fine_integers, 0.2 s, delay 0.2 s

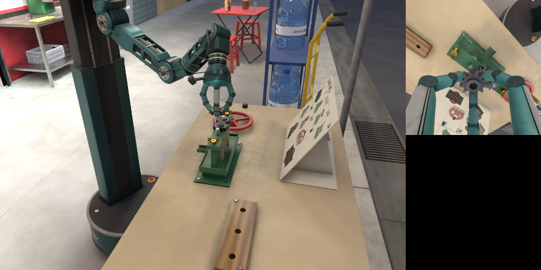R 641 18 248, 0 0 -100, -64 77 0, 43, tips 0 -30 151, 26 15 151, -25 15 152. Base. Camera 1319 -732 719, -62 61 -49, 72 70 -2
64068,1775,24780,10671,-29522,-29,4279,0,-3006,15144,2573,1486,15150,-2539,1466,15185,0,0,0

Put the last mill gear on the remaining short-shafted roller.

64707,1151,19913,9067,-30131,99,2822,0,-2096,14838,875,1286,14551,-741,867,14487,-4,0,4
